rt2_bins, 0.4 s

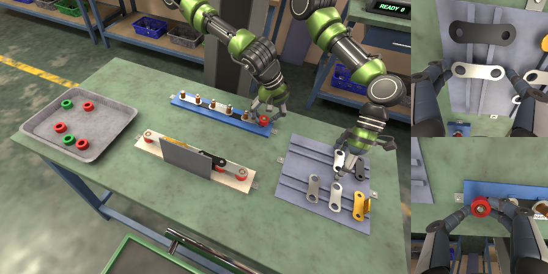R 331 162 887, 0 -1 -100, -8 -100 1, 27, tips 0 -22 145, 12 23 147, -12 22 146. L 444 400 862, -2 0 -100, 97 -24 -2, 98, tips 0 58 145, 12 -57 147, -12 -57 146. Base. Camera 884 43 1439, -62 -9 -78, -18 98 2

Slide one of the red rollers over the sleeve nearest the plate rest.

0 128 128 127 128 128 128 230 128 126 129 128 129 128 128 129 128 128 128 128 128 128 128 56 128 128 128 128 128 128 128 128 128 128 128 128
